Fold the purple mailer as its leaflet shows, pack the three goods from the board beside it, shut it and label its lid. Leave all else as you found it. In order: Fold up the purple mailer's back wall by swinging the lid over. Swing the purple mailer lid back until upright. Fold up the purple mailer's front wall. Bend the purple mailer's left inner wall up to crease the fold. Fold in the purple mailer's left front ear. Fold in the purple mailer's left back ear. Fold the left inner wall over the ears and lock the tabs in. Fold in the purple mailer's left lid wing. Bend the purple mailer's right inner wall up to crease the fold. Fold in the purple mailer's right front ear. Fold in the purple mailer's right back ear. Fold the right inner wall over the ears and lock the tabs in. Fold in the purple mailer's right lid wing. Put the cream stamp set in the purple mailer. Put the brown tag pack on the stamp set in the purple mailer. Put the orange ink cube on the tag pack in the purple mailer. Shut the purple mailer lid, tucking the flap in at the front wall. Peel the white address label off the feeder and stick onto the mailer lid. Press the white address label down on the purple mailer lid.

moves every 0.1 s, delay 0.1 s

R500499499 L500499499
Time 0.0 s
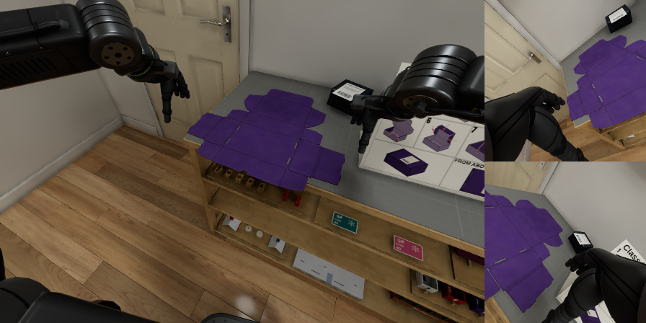C549 R572578340500600500522500598080t513490603i518589604m503590605r489590602l476588586e620528262 L468569354500600500478500402081t513510603i518411604m503410605r489410602l476412586e398529291 E513548

E491499
E467496
E433491
E399487
E376484
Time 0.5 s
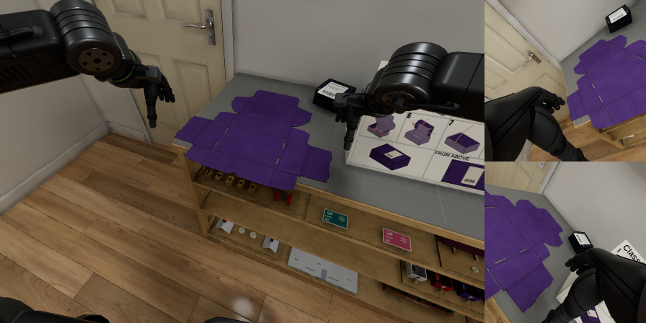C548 R560579347500600500511500599080t513490603i518589604m503590605r489590602l476588586e616528274 L455569349500600500489500401081t513510603i518411604m503410605r489410602l476412586e392529279 E507548

E367483
E376484
E400487
E436492
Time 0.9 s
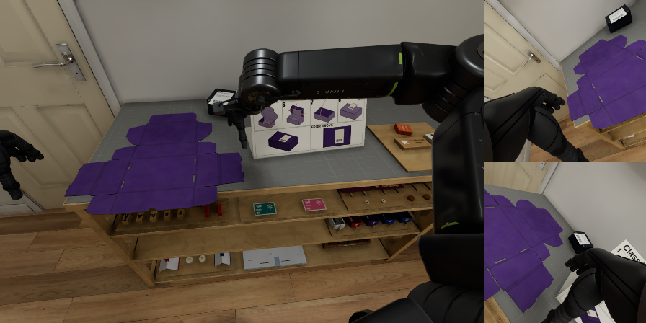C544 R495580357500600500460500592080t513490603i518589604m503590605r489590602l476588586e579530322 L402570307500600500540500408081t513510603i518411604m503410605r489410602l476412586e383530215 E477544

hold
hold
hold
hold
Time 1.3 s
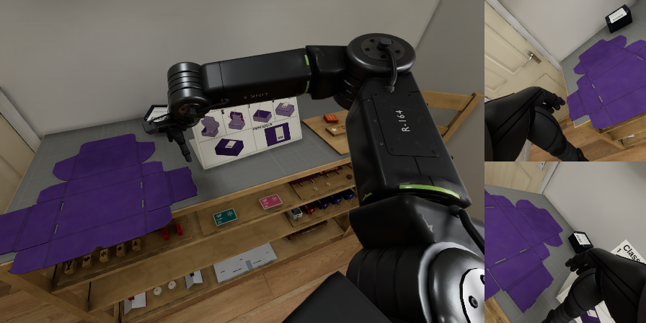C542 R467581351500600500441500581080t513490603i518589604m503590605r489590602l476588586e557530335 L388571282500600500559500419081t513510603i518411604m503410605r489410602l476412586e388531188 E464542

hold
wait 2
R501496499e499496500 L501495499e500496501
R501489499e499490500 L501489499e500489501
R501483499e499484500 L501483499e500483501
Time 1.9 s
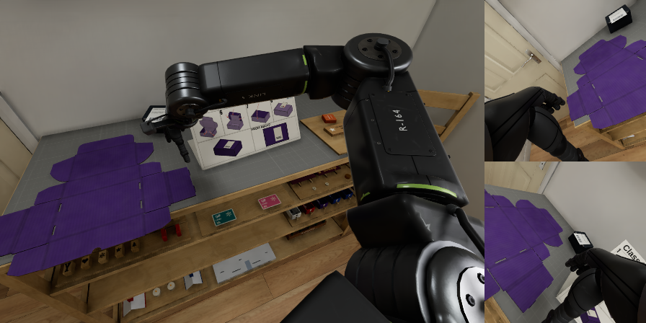C542 R466581351500600500441500581080t513490603i518589604m503590605r489590602l476588586e556530335 L387571282500600500559500419081t513510603i518411604m503410605r489410602l476412586e389531188 E464542

R501484499e499485501 L501484499e500484502
hold
hold
R501499500
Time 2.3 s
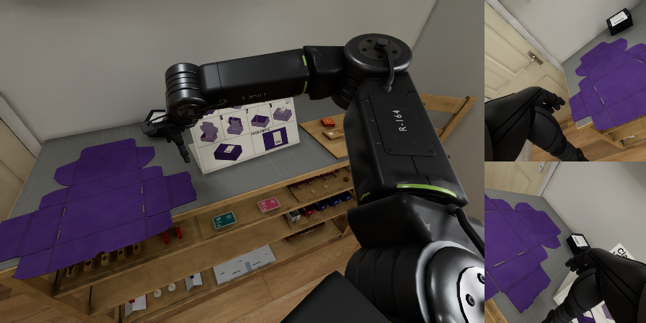C542 R466581351500600500441500581080t513490603i518589604m503590605r489590602l476588586e556530335 L387571282500600500559500419081t513510603i518411604m503410605r489410602l476412586e389531188 E464542

hold
hold
hold
L508500500500505500500
L515501501500510500500
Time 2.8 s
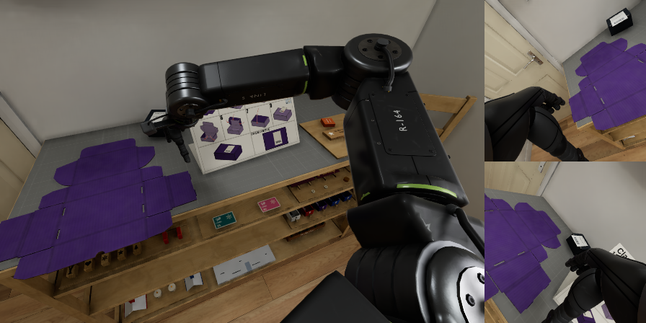C542 R466581351500600500441500581080t513490603i518589604m503590605r489590602l476588586e557530335 L387571282500600500559500419081t513510603i518411604m503410605r489410602l476412586e389531188 E464542

L522505501500516500500
L526509501500519500500
L528515501500521500500
L528522502501521500500
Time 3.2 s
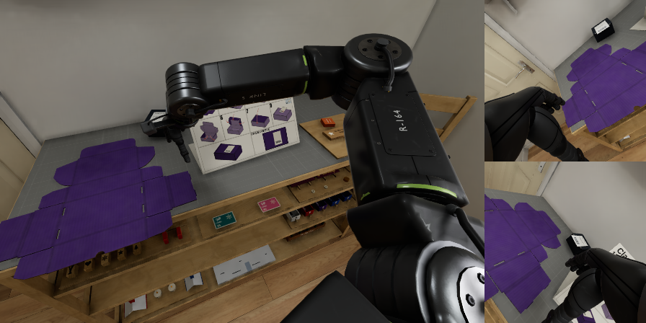C542 R466581351500600500441500581080t513490603i518589604m503590605r489590602l476588586e556530335 L393572282500600500546500411081t513510603i518411604m503410605r489410602l476412586e388532187 E464542

L528532502501521500500
L527541501500520500500e496511504
L523545501500517500500e496511506
L518542500500513500500
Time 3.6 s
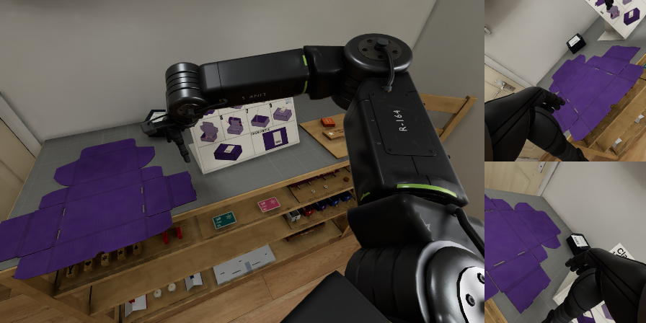C542 R466581351500600500441500581080t513490603i518589604m503590605r489590602l476588586e556530335 L403582283500600500523500403081t513510603i518411604m503410605r489410602l476412586e387536188 E464542

L511529500500508500500
hold
hold
hold
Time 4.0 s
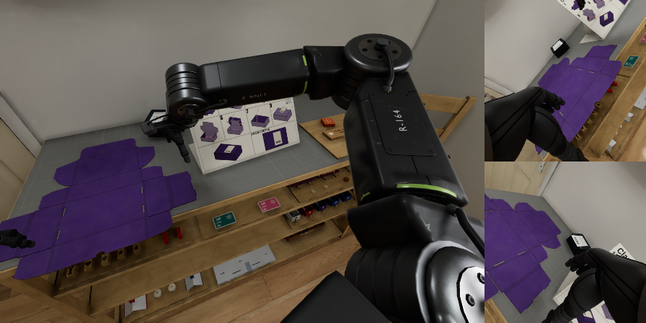C542 R466581351500600500441500581080t513490603i518589604m503590605r489590602l476588586e557530335 L407594283500600500511500401081t513510603i518411604m503410605r489410602l476412586e386539189 E464542

L501499499
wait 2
L501499499
hold
L501498499
hold
L501499499
hold
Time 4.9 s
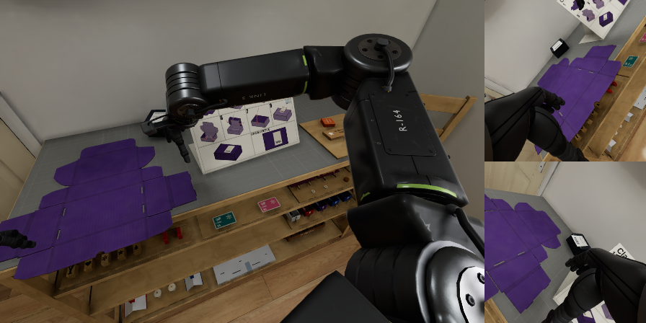C542 R466581351500600500441500581080t513490603i518589604m503590605r489590602l476588586e556530335 L407594283500600500511500401081t513510603i518411604m503410605r489410602l476412586e386539189 E464542

hold
R500500498
R499501494496501502500
R496503487490502506500
R492504477482505511500e502504501
R487504467473507515500e503506501
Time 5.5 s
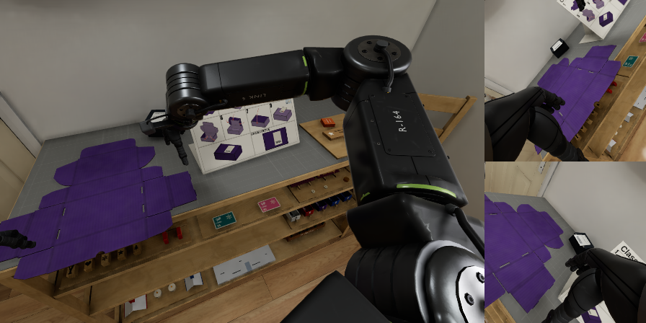C542 R465581349496600493442503581080t513490603i518589604m503590605r489590602l476588586e557531335 L407594283500600500511500401081t513510603i518411604m503410605r489410602l476412586e386539189 E464542

R483502457464511519500e504507501
R479495450454515522500e506511502
R477485445445520524500e508513502
R475472446436525525500e509514502
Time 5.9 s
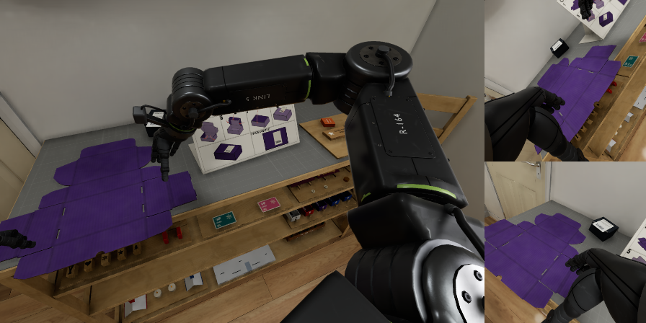C542 R458581333472585455450527582080t513490603i518589604m503590605r489590602l476588586e558533336 L407593283500600500511500401081t513510603i518411604m503410605r489410602l476412586e386539189 E464542

R475459452427530525500e511517502
R476446465419535523500e512516501
R479437484411538520500e514518501
R484435506405541517500e514519500
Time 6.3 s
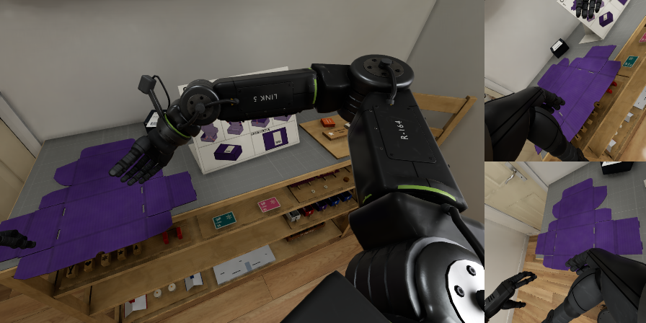C542 R448565316434516427461576552080t513490603i518589604m503590605r489590602l476588586e562538336 L407594283500600500511500401081t513510603i518411604m503410605r489410602l476412586e386539189 E464542

R491441530399543514500e515519499
R499455550395543511500
R508475565393543508500
R517497571392542507500
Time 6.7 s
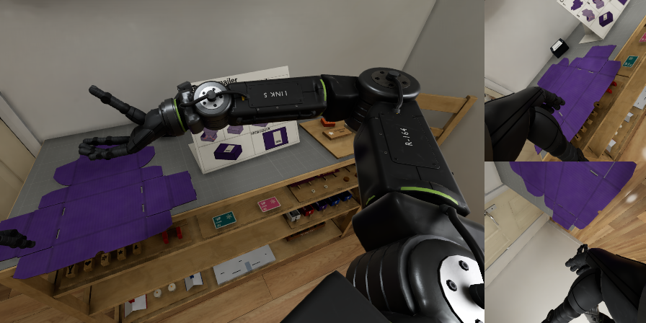C542 R444544328414450495453583469080t513490603i518589604m503590605r489590602l476588586e567542336 L407593283500600500511500401081t513510603i518411604m503410605r489410602l476412586e386539189 E464542

R525520567393542505500
R532541556396541504500e513518497
R537556541400541502500
R540566523406540500500
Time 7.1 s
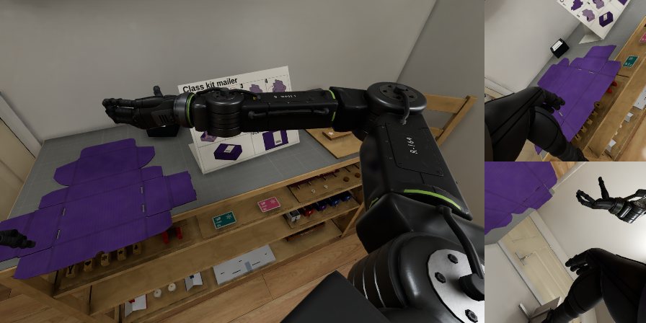C542 R452553353436497577424510436080t513490603i518589604m503590605r489590602l476588586e572549335 L407594283500600500511500401081t513510603i518411604m503410605r489410602l476412586e386539189 E464542

R543569505414539497500
R543565489423537494500
R542557479432535491500e509508497
R539548472441531490500e506507497
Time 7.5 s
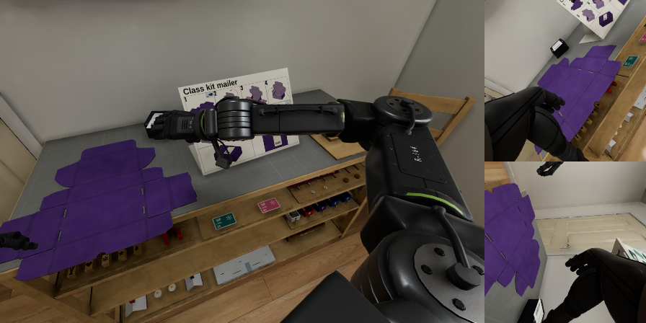C542 R468579355471575560405472489080t513490603i518589604m503590605r489590602l476588586e576554333 L407595283500600500511500401081t513510603i518411604m503410605r489410602l476412586e386539189 E464542

R535538469451527489500e507508497
R529528470460522490500
R523520474470517491500
R517513481479512493500
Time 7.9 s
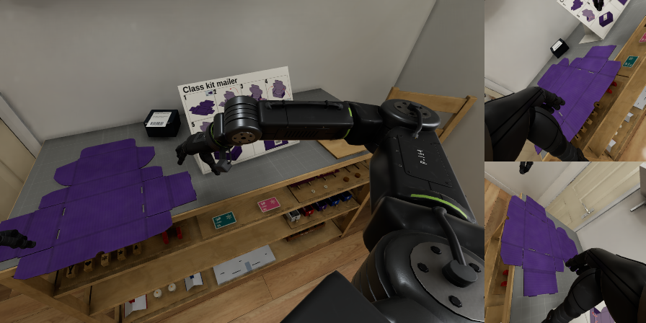C542 R480591344494599515406489532080t513490603i518589604m503590605r489590602l476588586e579555332 L407594283500600500511500401081t513510603i518411604m503410605r489410602l476412586e386539189 E464542

R511507488488507495500
R505502494
R502500497498501499500
R500499499
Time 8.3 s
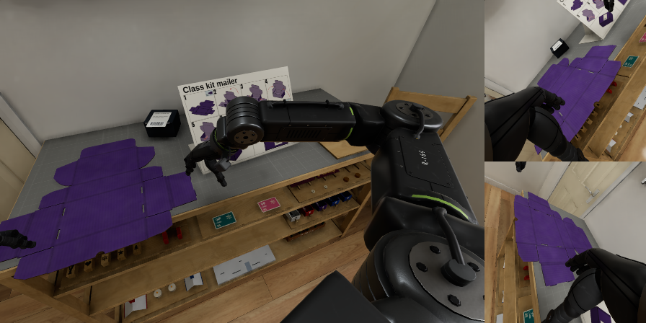C542 R483594339500600500408500540080t513490603i518589604m503590605r489590602l476588586e580555331 L407594283500600500511500401081t513510603i518411604m503410605r489410602l476412586e386539189 E464542

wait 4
R501499499
hold
hold
R501499499 B501502498
B505508492
B512519483
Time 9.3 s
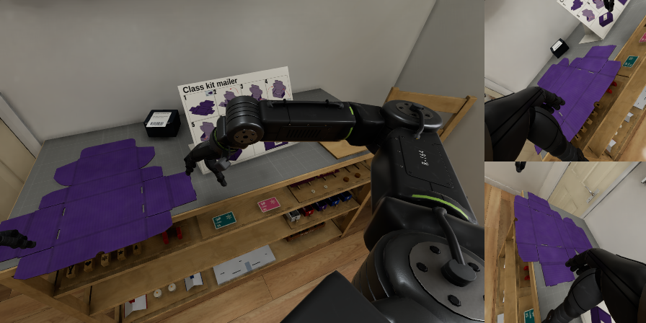C542 R483594339500600500409500540080t513490603i518589604m503590605r489590602l476588586e580555331 L407594283500600500511500401081t513510603i518411604m503410605r489410602l476412586e386539189 E464542

B519531472
B525541463
B531548456
R499499498 B535553452
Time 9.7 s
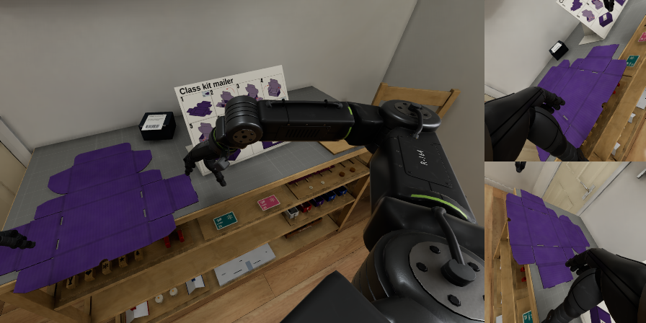C542 R482594339500600500409500540080t513490603i518589604m503590605r489590602l476588586e578555332 L406594283499600500511500401081t513510603i518411604m503410605r489410602l476412586e385539189 E464542

B536555449
B535555449
B534552452
B530547457
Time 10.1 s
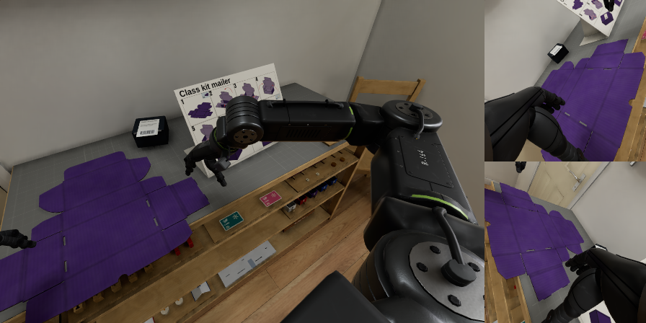C542 R483594339500600500409500540080t513490603i518589604m503590605r489590602l476588586e580555332 L407594283500600500511500401081t513510603i518411604m503410605r489410602l476412586e386539189 E464542

B525539464
B519529472
B512519482
hold
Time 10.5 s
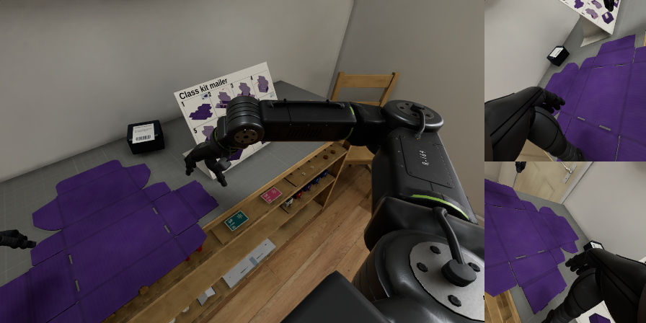C542 R484594339500600500409500540080t513490603i518589604m503590605r489590602l476588586e582555332 L408594283500600500511500401081t513510603i518411604m503410605r489410602l476412586e388539190 E464542

hold
L503498499501500500500
hold
hold
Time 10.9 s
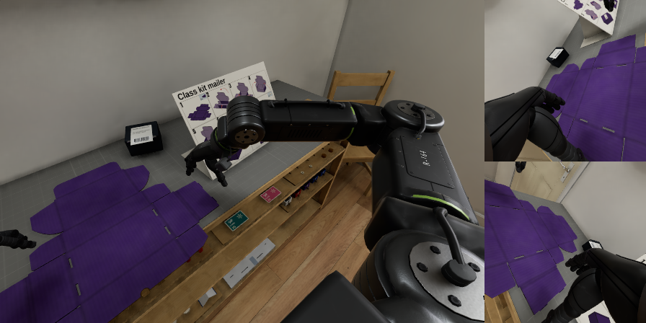C542 R483594339500600500409500540080t513490603i518589604m503590605r489590602l476588586e580555331 L407593283499600500511500401081t513510603i518411604m503410605r489410602l476412586e386539189 E464542

hold
hold
hold
hold
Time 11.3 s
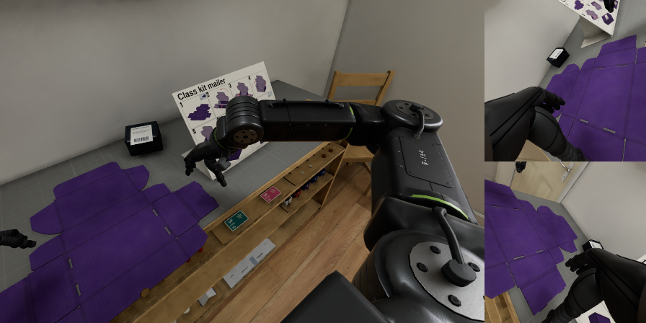C542 R483594339500600500409500540080t513490603i518589604m503590605r489590602l476588586e580555331 L407594283500600500511500401081t513510603i518411604m503410605r489410602l476412586e386539189 E464542

hold
hold
E503500
E521502
E551504
